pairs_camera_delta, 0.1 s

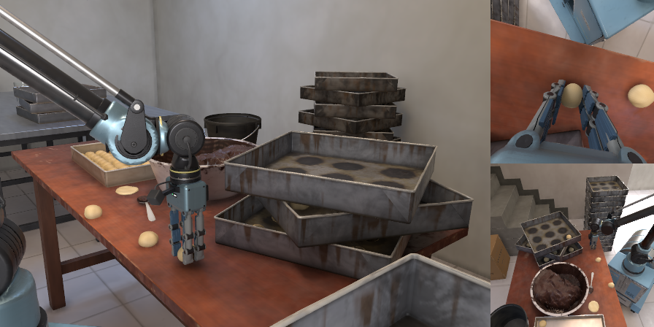R -125 185 972, -1 96 27, -61 -22 76, 36. Camera 478, 0 -96 -27

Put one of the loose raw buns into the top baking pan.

position x=+1 y=-28 z=-8 grip=-1
